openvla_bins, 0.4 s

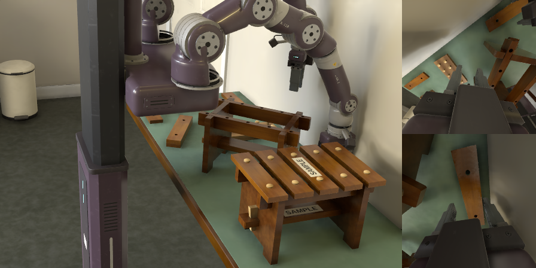R 396 108 1689, -5 90 42, 94 -10 32, 66. L 305 -156 1798, -5 90 42, -40 37 -84, 34. Base. Camera 842, 5 -91 -42

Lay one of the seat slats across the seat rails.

133 142 139 133 132 115 160 128 128 128 128 128 128 92 128 128 128
